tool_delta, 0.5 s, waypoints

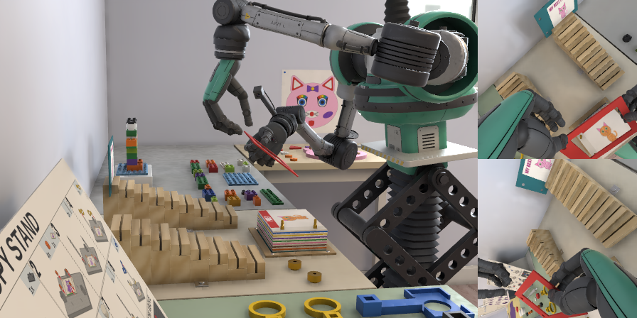R 53 188 1250, 2 -7 -100, -72 70 -6, 0, tips 15 40 124, 22 53 125, 4 52 124, -13 49 122, -28 50 109. L 7 128 1127, 55 82 12, 83 -56 1, 10, tips 15 -33 124, 21 -58 126, 5 -58 124, -13 -56 122, -28 -55 109. Base. Camera 391, 0 17 98, 100 -1 0

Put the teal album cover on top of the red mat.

R425518488482490563500t501512495i499491497m500498499r500499499l500501500 L574360427560493500505t500501500i500497499m499497501r500495500l500492500 B500500500
